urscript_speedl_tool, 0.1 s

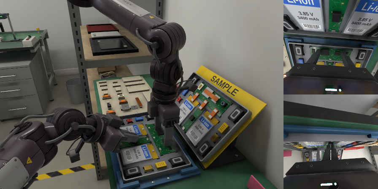R -27 376 434, 67 59 45, -55 -1 83, 2. L 62 385 462, 0 100 0, 28 0 -96, 70. Base. Camera 399, 0 47 88, 100 0 0

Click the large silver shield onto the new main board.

speedl(in_tool([0.000, 0.000, 0.000, 0.00, 0.00, 0.00]), a=5) # right
rq_move(241) # right
speedl(in_tool([0.003, -0.001, -0.049, 0.00, 0.00, 0.00]), a=5) # left
rq_move(74) # left
set_base([0.000, 0.000, 0.00])
